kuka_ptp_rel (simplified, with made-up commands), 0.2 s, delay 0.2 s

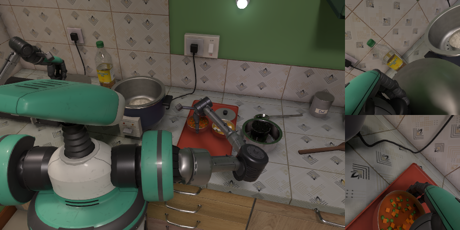R joints 34 69 -32 106 51 -60 36, 532 -365 26, 1 0 -100, 100 -8 1, 96, tips 15 -5 123, 21 117 116, 4 117 117, -13 114 117, -27 110 98. L joints 83 52 -41 102 75 -95 15, 525 228 301, 2 3 -100, -91 41 -1, 15, tips 15 -28 124, 21 -58 124, 4 -59 125, -12 -56 121, -27 -57 110. Torso joints 265. Base. Camera -441 -245 879, 78 0 -63, -2 -100 -2

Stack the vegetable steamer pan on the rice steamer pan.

R: PTP_REL {A1 -0.23, A2 -0.02, A3 -0.08, A4 0.21, A5 -0.30, A6 0.11, A7 0.33}
R: SET_thumb({thumb_x -1.1, thumb_y -16.1, thumb_z -7.8})
R: SET_index({index_x 0.0, index_y 2.4, index_z -1.3})
R: SET_middle({middle_x 0.0, middle_y 2.0, middle_z -1.1})
R: SET_ring({ring_x 0.0, ring_y 3.6, ring_z -2.1})
R: SET_little({little_x -1.9, little_y 7.8, little_z -7.4})
L: GRIP(0.0)
